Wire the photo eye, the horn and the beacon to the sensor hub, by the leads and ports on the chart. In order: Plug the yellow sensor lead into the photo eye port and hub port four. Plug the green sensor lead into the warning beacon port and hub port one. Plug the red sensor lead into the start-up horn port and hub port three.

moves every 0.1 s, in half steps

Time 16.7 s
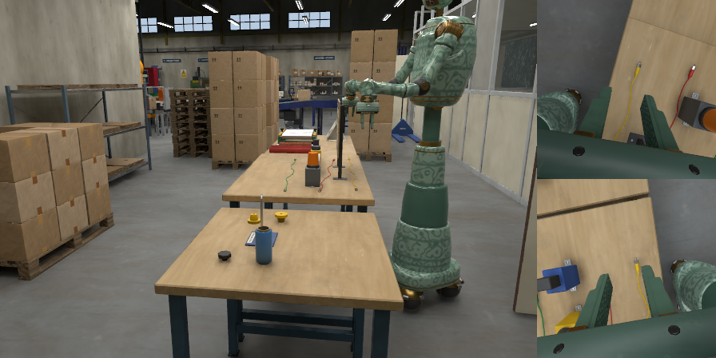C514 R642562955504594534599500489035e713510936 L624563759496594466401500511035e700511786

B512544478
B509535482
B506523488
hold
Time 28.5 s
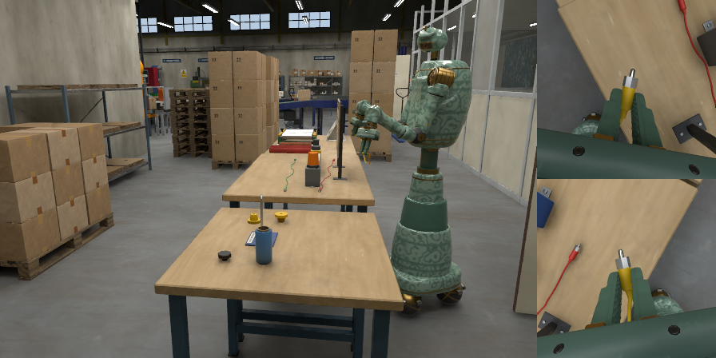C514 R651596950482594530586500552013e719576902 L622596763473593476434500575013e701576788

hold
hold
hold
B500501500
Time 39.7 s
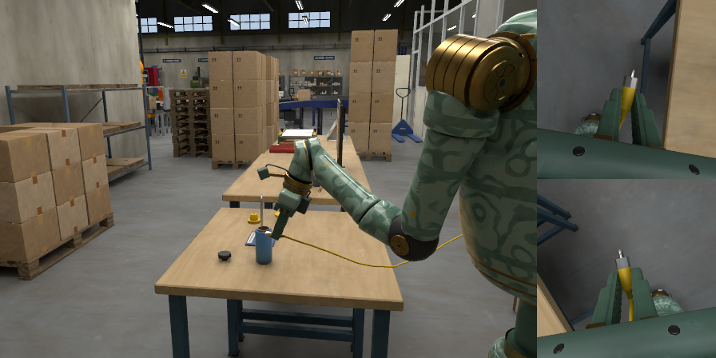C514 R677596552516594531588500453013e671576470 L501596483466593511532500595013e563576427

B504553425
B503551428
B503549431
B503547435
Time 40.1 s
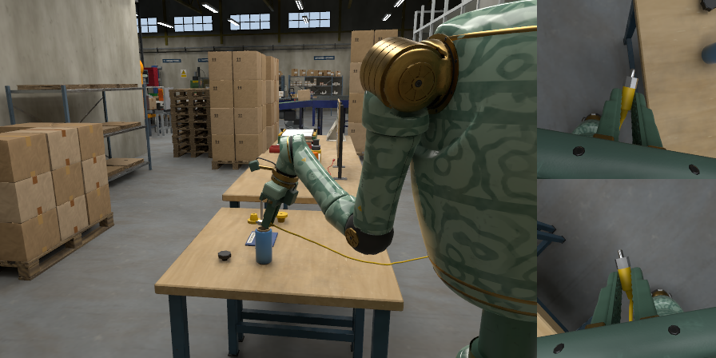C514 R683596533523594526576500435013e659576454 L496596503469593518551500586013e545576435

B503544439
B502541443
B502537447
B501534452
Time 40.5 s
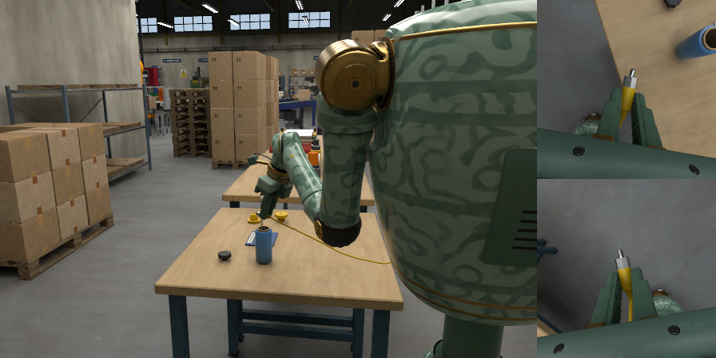C514 R684596517527594522563500423013e648576443 L496596520473593523565500576013e532576445

B501530458
B501526464
B501522469
B500518474
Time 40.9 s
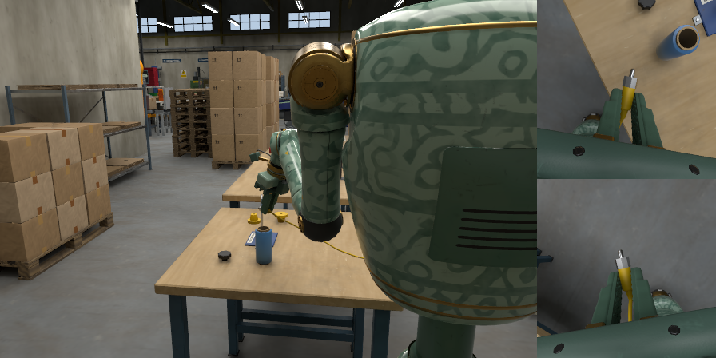C514 R684596507529594519554500416013e639576437 L497596530476593526573500568013e525576452

B500514480
B500510487
B500505493
B500502498
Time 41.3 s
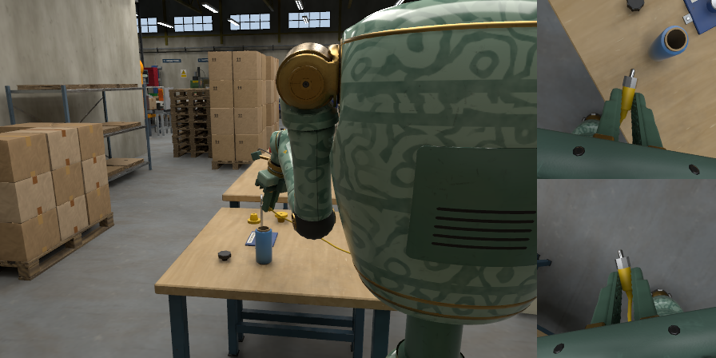C514 R684596502530594518550500414013e636576435 L498596534477593527576500565013e522576454

B500503500
B500507501
B500512500
B500516500
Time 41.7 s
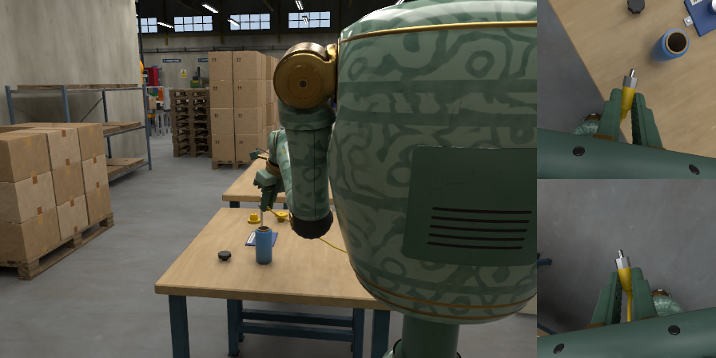C514 R682596503530594518551500414013e633576436 L495596535477593527576500565013e519576455

B500519500
B500523500
B500527500
B500530500
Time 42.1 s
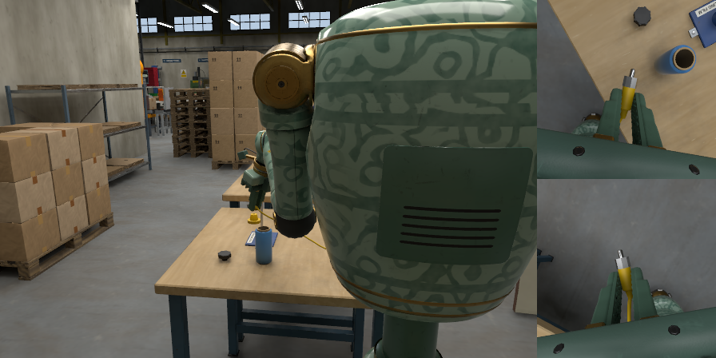C514 R672596504530594518551500414013e624576437 L486596536477593527576500565013e510576457

B500534500
B500537500
B500540499
B500543499
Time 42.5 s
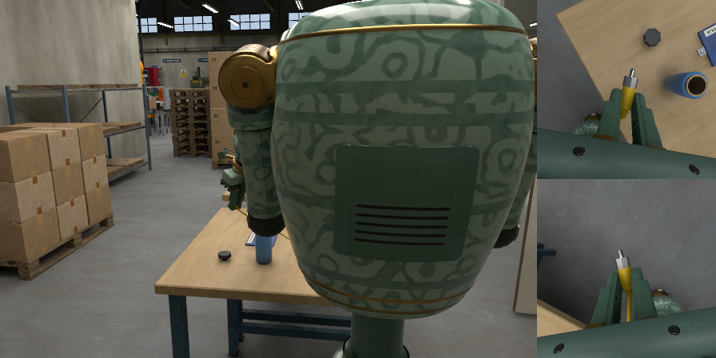C514 R657596507530594518550500414013e608576440 L471596539477593527576500565013e494576459

B500546500
B500548500
B500550500
B500552500
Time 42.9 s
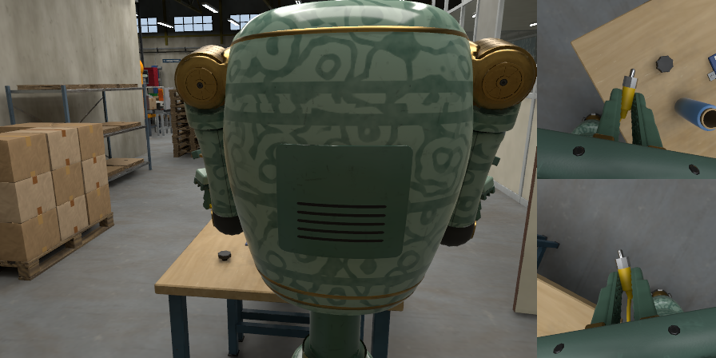C514 R639596510530594518550500414013e588576443 L453596542477593527576500565013e474576463

B500554500
B500556500
B500557500
B500558500
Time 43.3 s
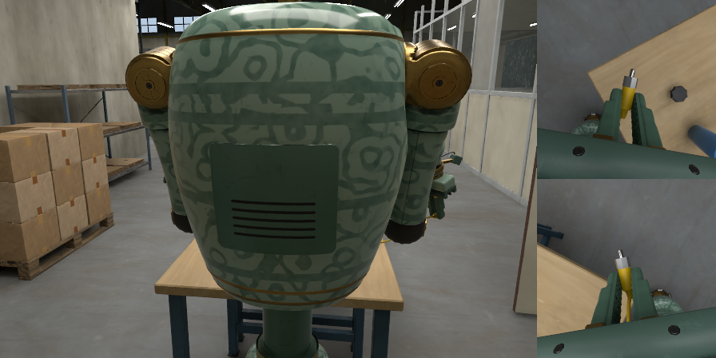C514 R613596514530594518550500414013e565576447 L427596546477593527576500565013e451576467

B500558499
B500559499
B500559500
B500559500
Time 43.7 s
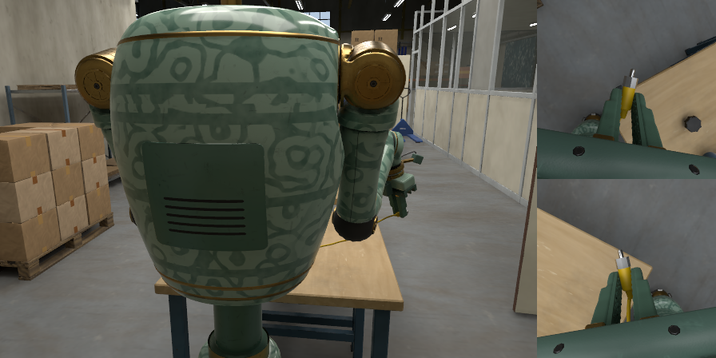C514 R588596518530594518550500414013e540576451 L402596551477593527576500564013e426576471

B500558500
B500558500
B500557500
B500556500
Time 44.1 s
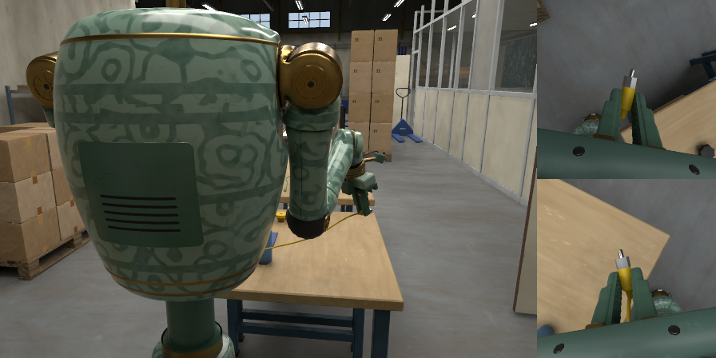C514 R564596522530594518550500414013e516576456 L378596555477593527576500564013e402576475

B500554500
B500553499
B500551499
B500548500
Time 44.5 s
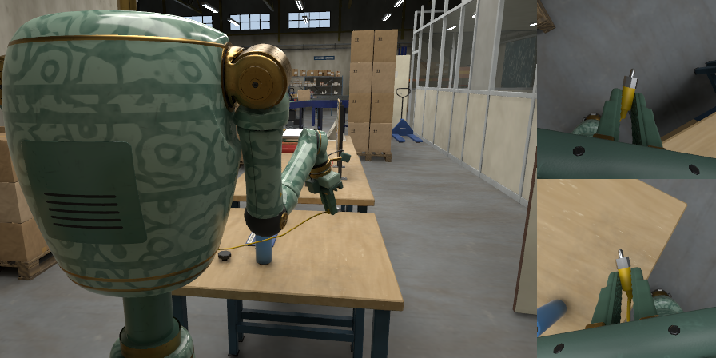C514 R542596526530594517550500413013e493576459 L356596559477593527577500564013e379576479

B500546500
B500543500
B500540500
B500537500
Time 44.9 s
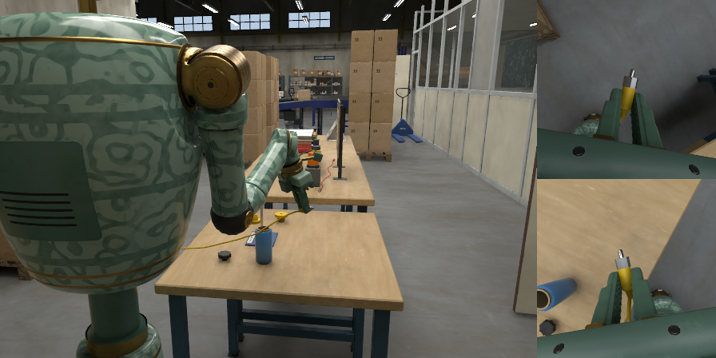C514 R523596529530594517550500413013e475576462 L337596562477593527577500564013e361576482

B500535500
B500531500
B500527500
B500524500
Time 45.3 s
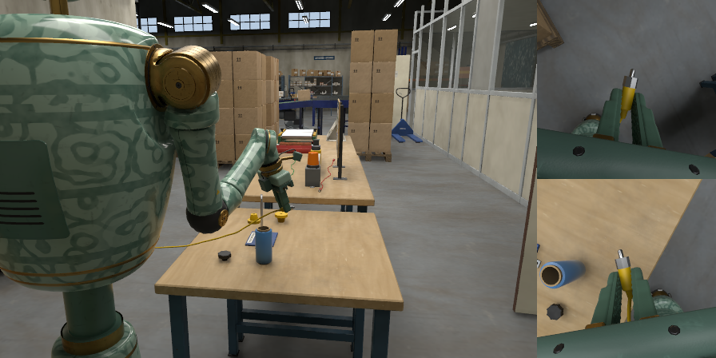C514 R510596532530594517550500413013e462576465 L324596564477593527577500564013e348576484

B500520500
B500516500
B500512500
B500508500
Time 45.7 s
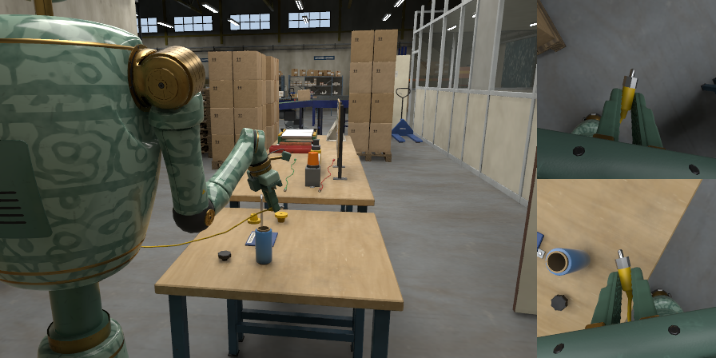C514 R503596533530594517550500413013e454576466 L317596566477593527577500564013e340576486

B500504500
B500502498
B500504494
B500509488
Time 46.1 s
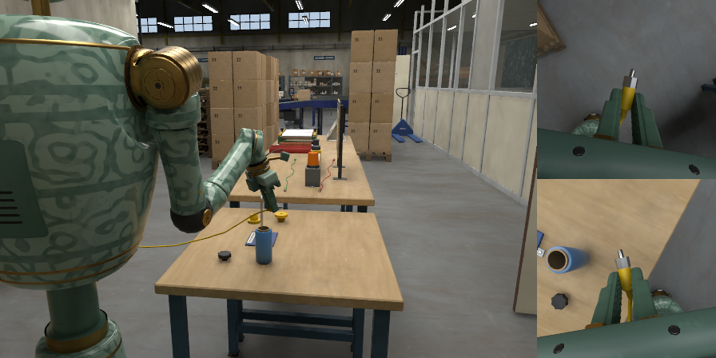C514 R502596532530594517549500413013e453576466 L316596566477593528577500564013e339576486

B501514481
B501518475
B501521470
B500525464
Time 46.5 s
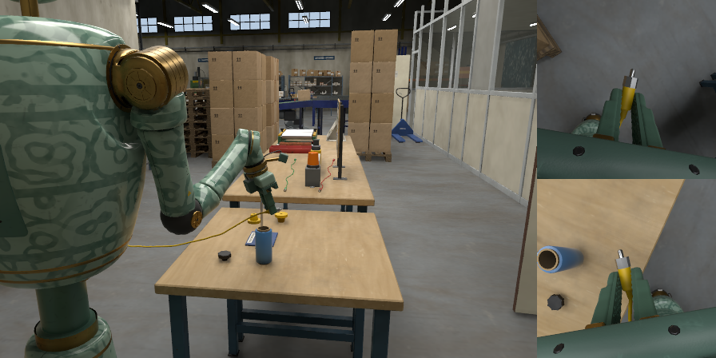C514 R501596527531594516544500410013e447576463 L317596572479593529581500559013e335576492

B501530458
B501534453
B502537448
B502540444
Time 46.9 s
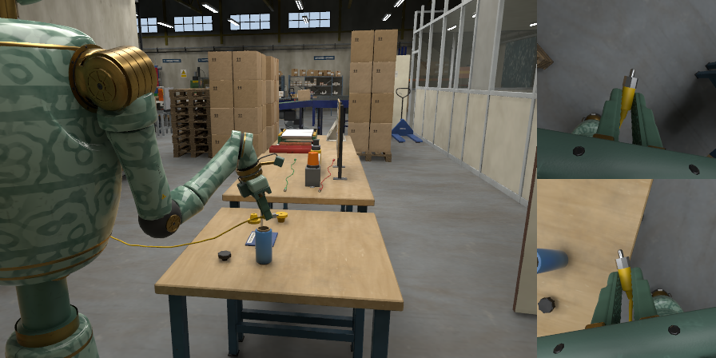C514 R497596514533594511531500405013e436576459 L322596585483593532588500547013e328576502

B503544439
B503546435
B503549432
B503551429
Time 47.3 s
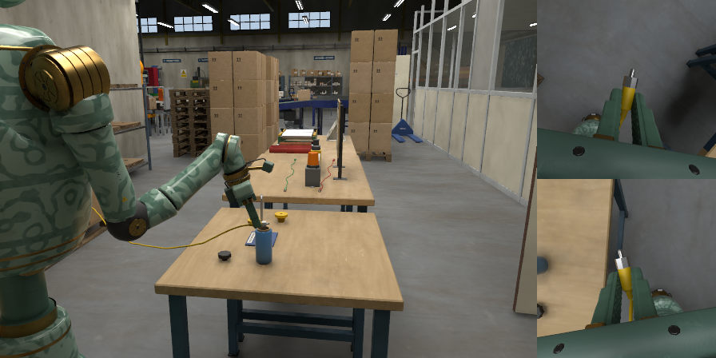C514 R489596497534594504512500401013e419576455 L331596601489593534596500529013e322576518

B503553426
B504554423
B504556421
B504557420
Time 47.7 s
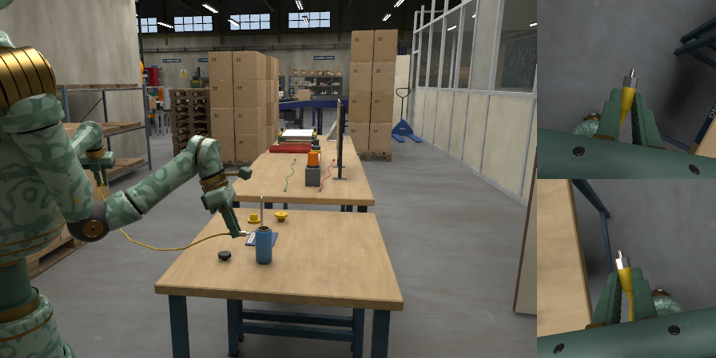C514 R476596480535594497489500401013e398576455 L346596617498593536600500507013e318576538

B504558419
B505558419
B504558419
B504557419
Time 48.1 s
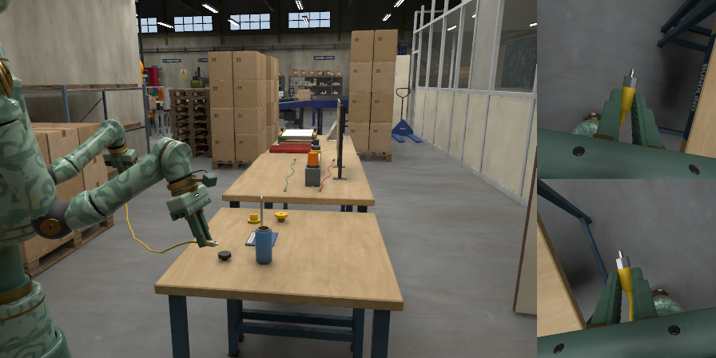C514 R459596466533594488466500406013e376576461 L365596630506593535598500483013e319576561

B504557420
B504556422
B504554424
B504552426
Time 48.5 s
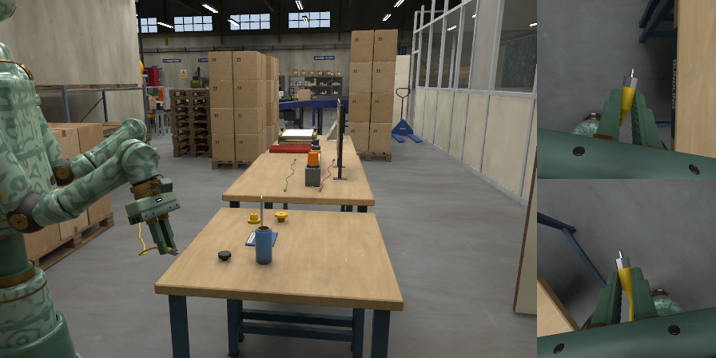C514 R439596457529594481445500417013e358576470 L385596638514593533592500460013e324576581

B503551429
B503549432
B503546436
B502543440
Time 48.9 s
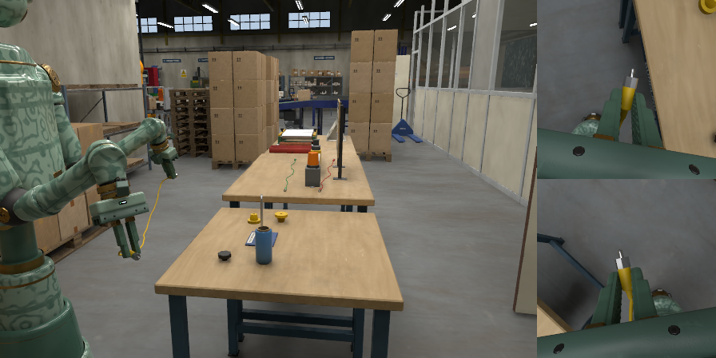C514 R420596453525594475429500430013e343576482 L405596641521593529582500442013e334576598

B502540444
B502536449
B501533454
B501529459
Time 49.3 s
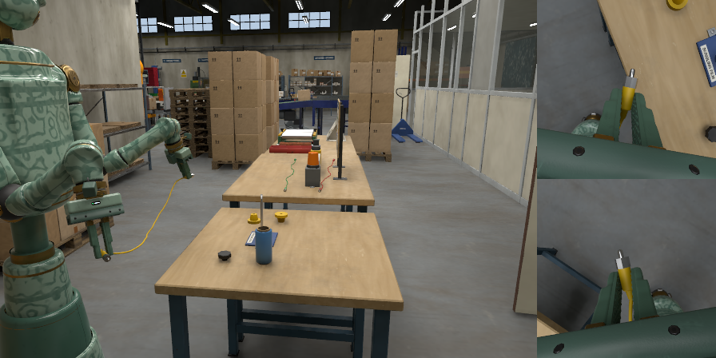C514 R407596452521594472420500440013e334576493 L418596641525593526573500431013e342576609

B501525465
B501521471
B500517476
B500513482
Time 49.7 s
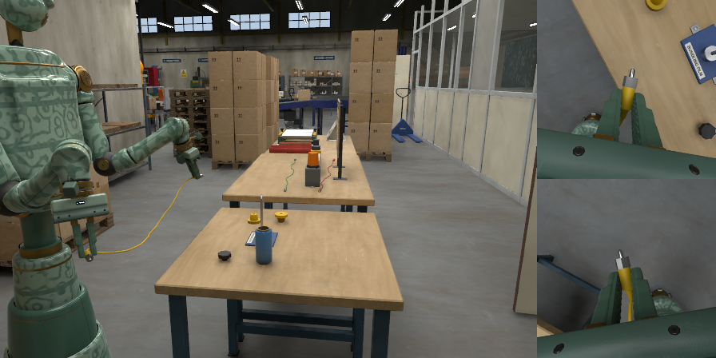C514 R397596453518594470414500449013e330576500 L428596639527593523565500424013e349576615

B500508489
B500504495
hold
hold
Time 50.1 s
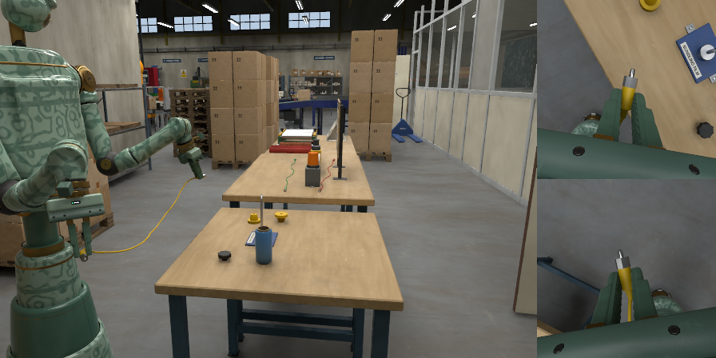C514 R395596453517594470413500451013e329576502 L430596639528593523563500423013e350576616

hold
hold
hold
B500502500
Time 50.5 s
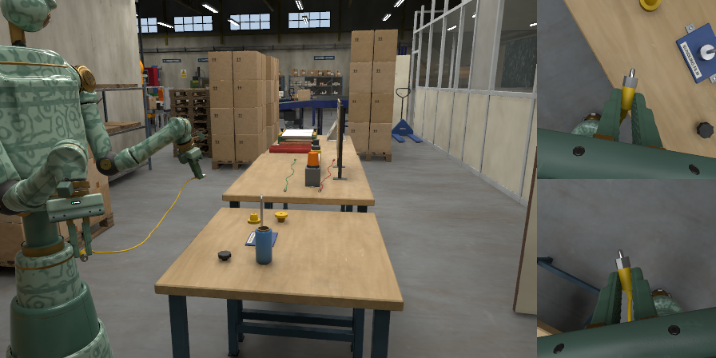C514 R395596453517594470413500451013e329576502 L430596639528593523563500423013e350576616

B501505500
B501508500
B501510500
B501512500
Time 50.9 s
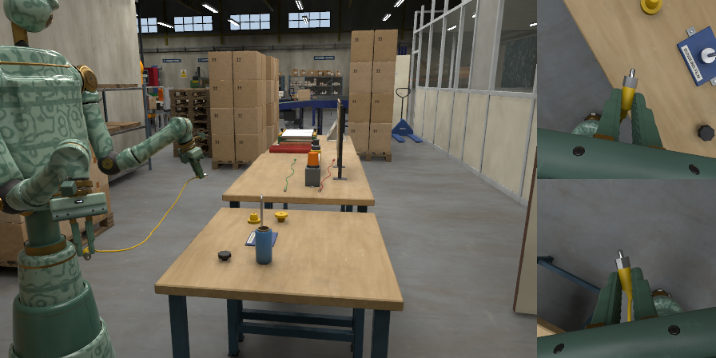C514 R396596456517594470413500451013e330576505 L431596641528593523563500423013e351576619

B502515500
B502518500
B502521500
B503524500
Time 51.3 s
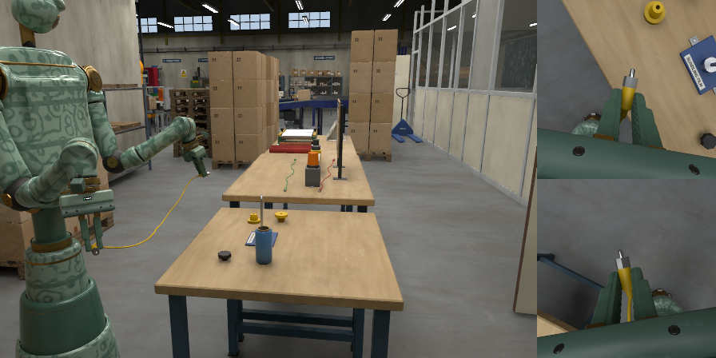C514 R398596463517594470413500451013e332576512 L433596648528593523563500423013e353576626

B503526500
B503528501
B503531501
B504533500
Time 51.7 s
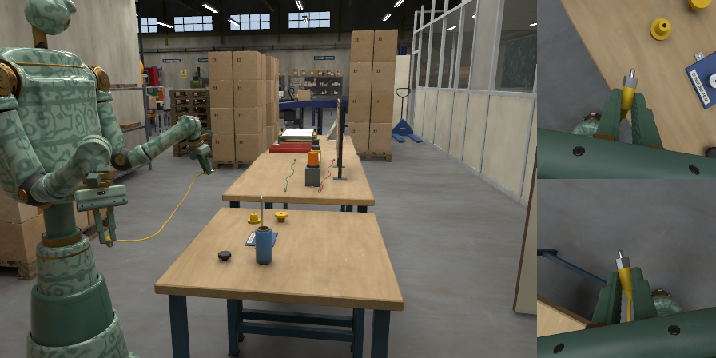C514 R401596473517594470413500451013e336576524 L436596658528593523564500423013e356576638

B504535500
B504538500
B505540500
B505542500
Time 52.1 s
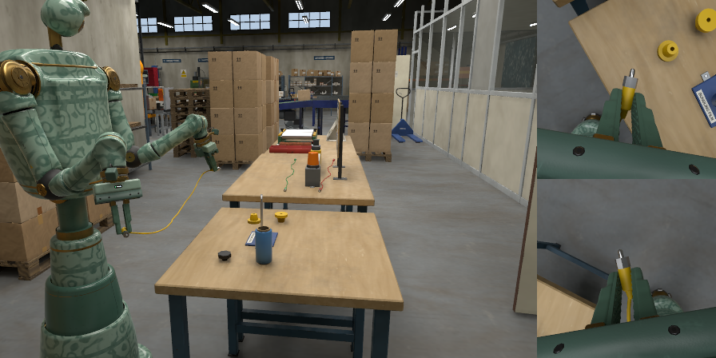C514 R406596490517594470413500451013e340576539 L441596676528593523564500423013e361576653

B505544501
B505546501
B506548501
B506550500
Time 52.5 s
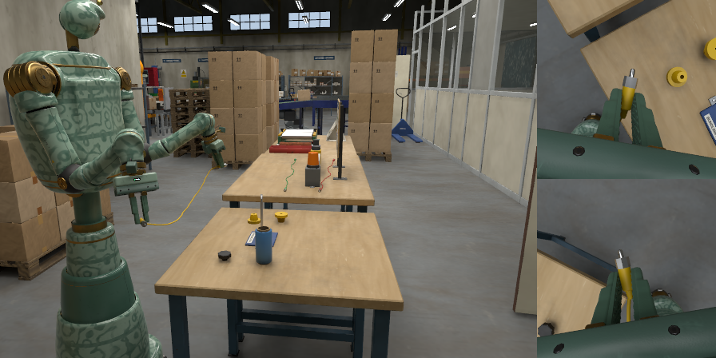C514 R412596509517594470413500451013e346576558 L447596695528593523564500423013e367576672

B506551500
B506553500
B506555501
B506556501
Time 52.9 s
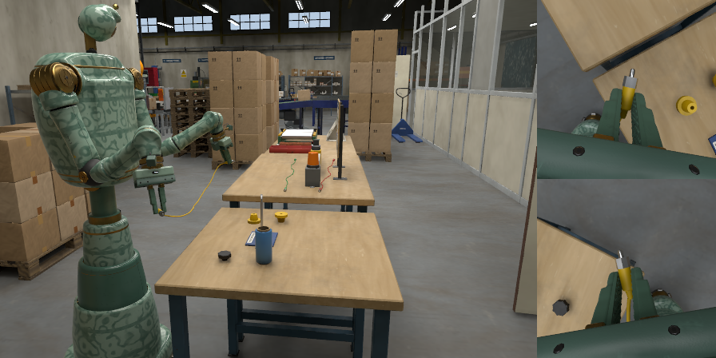C514 R419596531517594470413500451013e353576580 L453596717528593523564500423013e373576694

B506557501
B507559500
B507560500
B507561501
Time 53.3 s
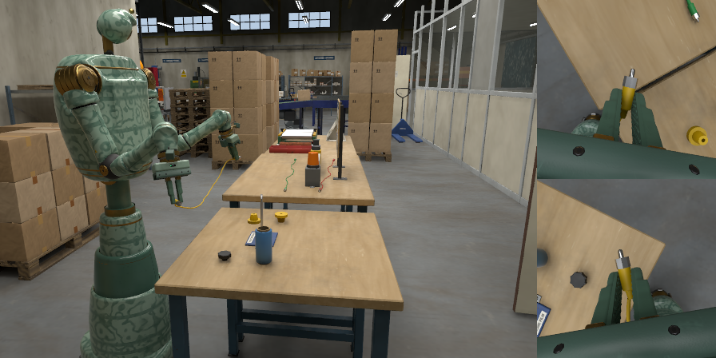C514 R427596555517594470413500450013e360576604 L460596741528593523564500423013e380576718

B507561501
B507562500
B507563500
B507564501
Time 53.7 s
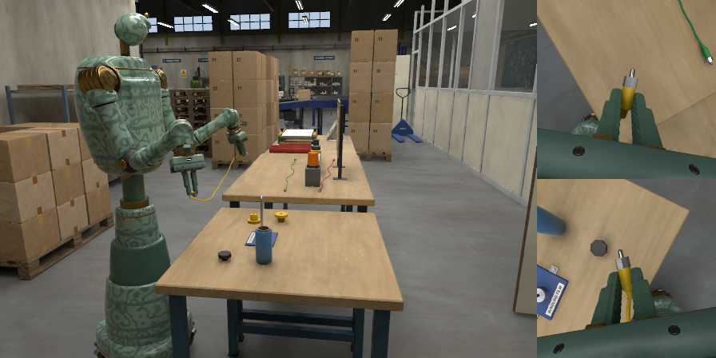C514 R433596578517594470413500450013e368576630 L467596763528593523564500423013e388576744

B507564501
B507564501
B507565500
B508565500
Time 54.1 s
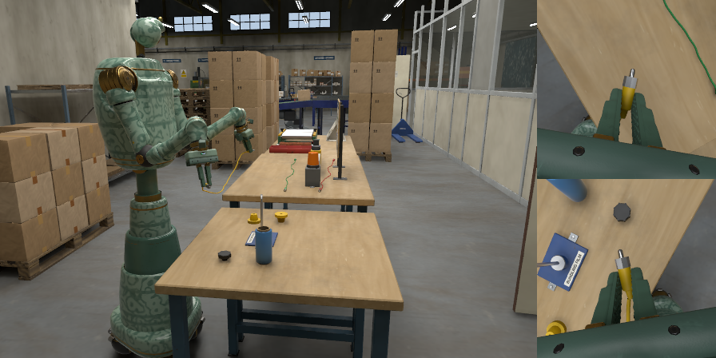C514 R442596608517594470413500450013e376576656 L476596794528593523564500423013e396576770

B508565501
B507564501
B507564501
B507564500
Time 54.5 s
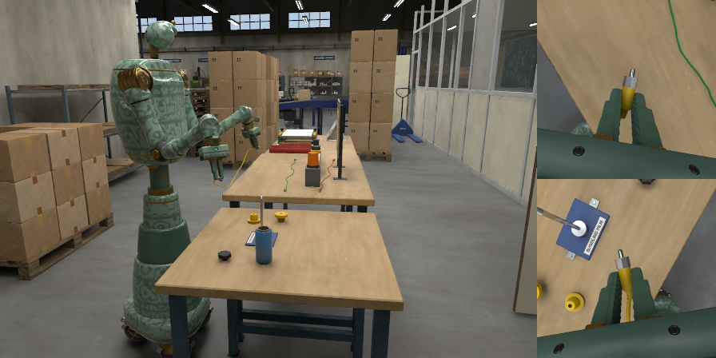C514 R451596635517594470413500450013e384576683 L483596821527593523564500423013e403576797

B507564500
B507563501
B507562501
B507561501
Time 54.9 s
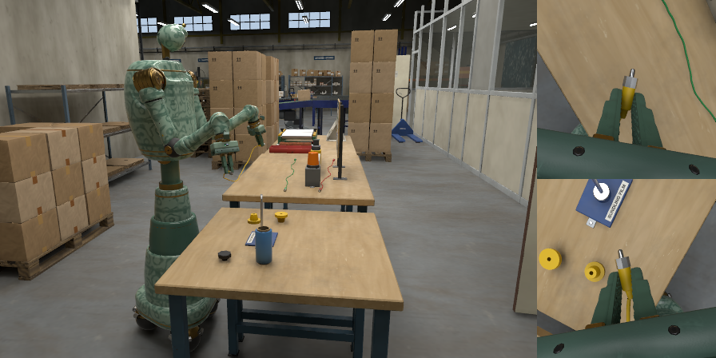C514 R458596658518594470414500450013e391576709 L490596844527593523564500424013e411576823

B507561500
B507560500
B507558500
B507557501
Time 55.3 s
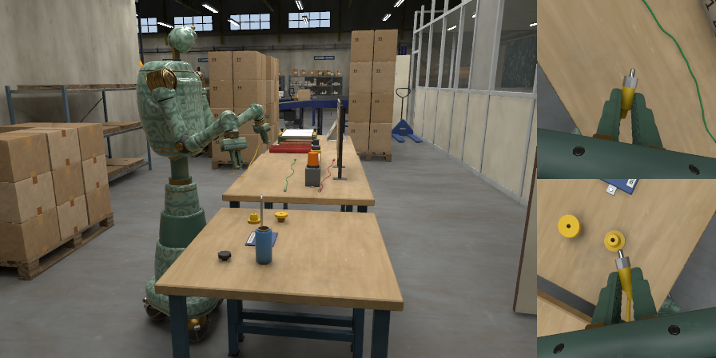C514 R465596683518594470414500450013e399576734 L497596869527593523564500424013e418576848

B506556501
B506554501
B506552500
B506551500
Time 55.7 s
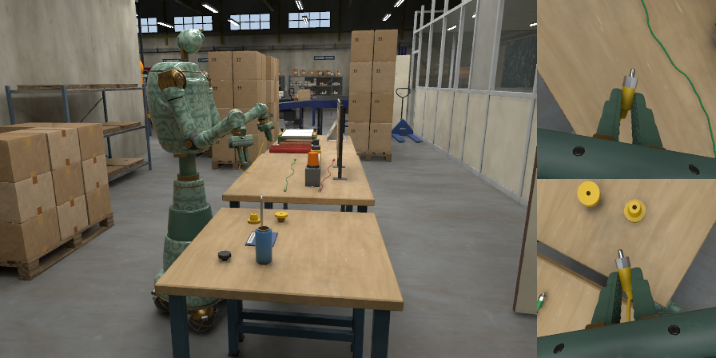C514 R473596709518594470414500449013e406576757 L504596895527593523565500424013e425576871

B505550500
B505548501
B505545501
B505543500
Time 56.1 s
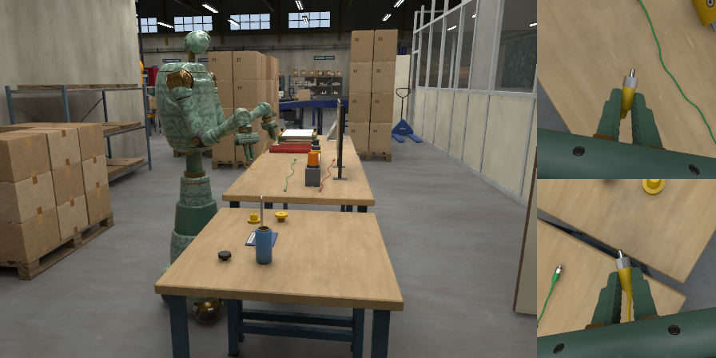C514 R478596729518594470414500449013e411576777 L510596915527593523565500424013e430576891

B505542500
B505540500
B504537501
B504535501
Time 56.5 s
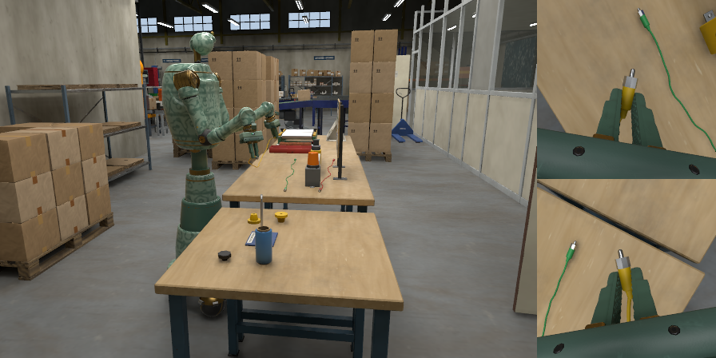C514 R483596746518594470414500449013e416576793 L515596932527593523565500424013e435576907

B504532500
B504530500
B503528500
B503525500
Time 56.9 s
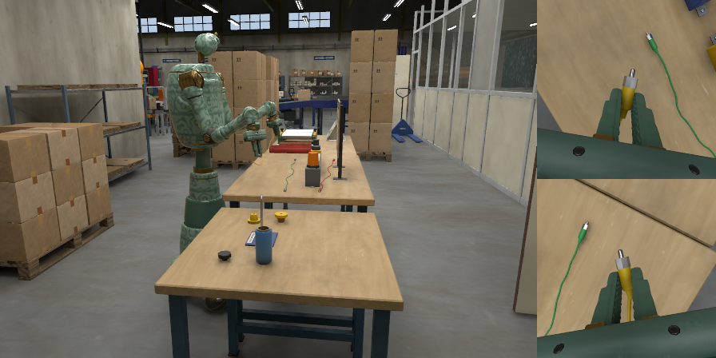C514 R487596758518594470414500449013e420576806 L518596944527593523565500424013e439576920

B502522500
B502520501
B502518500
B502515500
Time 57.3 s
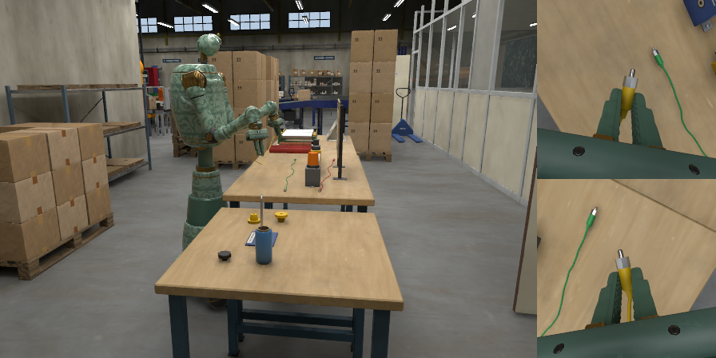C514 R489596766518594470414500449013e422576814 L520596952527593523565500424013e441576929

B501512500
B501509500
B501507500
hold
